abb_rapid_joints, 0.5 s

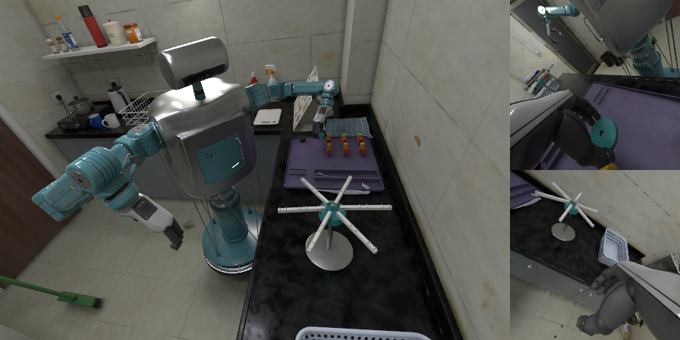R joints 101 61 -59 102 93 -97 13, 489 -309 313, -24 -9 -97, 84 47 -26, 52, tips 15 14 124, 21 80 125, 4 80 125. L joints 127 133 -108 107 113 -94 -86, 204 510 117, 3 -3 -100, -41 91 -3, 52, tips 15 -9 124, 24 -77 126, 7 -76 125. Torso joints 225. Base. Camera 939 -264 766, -69 36 -62, 55 82 -14
T_ROB_R: MoveAbsJ [100.8,61.5,-59.4,101.8,93.3,-97.4,12.7], vmax, fine, tool0;
T_ROB_R: g_MoveTo 51.8;
T_ROB_R: Set_thumb [15.0,13.5,124.1];
T_ROB_R: Set_index [21.1,80.2,125.3];
T_ROB_R: Set_middle [4.1,80.4,124.9];
T_ROB_L: MoveAbsJ [127.4,133.3,-108.3,107.4,112.8,-94.0,-86.4], vmax, fine, tool0;
T_ROB_L: g_MoveTo 52.3;
T_ROB_L: Set_thumb [15.4,-9.1,124.1];
T_ROB_L: Set_index [23.9,-77.0,125.6];
T_ROB_L: Set_middle [6.5,-75.8,125.0];
Set_torso [225.4];
Set_base [0.0,0.0,0.0];

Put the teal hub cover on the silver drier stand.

T_ROB_R: MoveAbsJ [101.0,61.4,-59.3,101.8,93.4,-97.6,12.7], vmax, fine, tool0;
T_ROB_R: g_MoveTo 51.9;
T_ROB_R: Set_thumb [14.8,13.7,124.0];
T_ROB_R: Set_index [21.1,79.9,125.0];
T_ROB_R: Set_middle [4.1,80.5,124.8];
T_ROB_L: MoveAbsJ [123.5,122.9,-86.5,115.4,124.8,-96.9,-59.6], vmax, fine, tool0;
T_ROB_L: g_MoveTo 37.8;
T_ROB_L: Set_thumb [15.4,-13.8,124.0];
T_ROB_L: Set_index [23.7,-74.8,125.4];
T_ROB_L: Set_middle [6.5,-73.2,124.5];
Set_torso [223.6];
Set_base [-0.1,0.0,0.0];
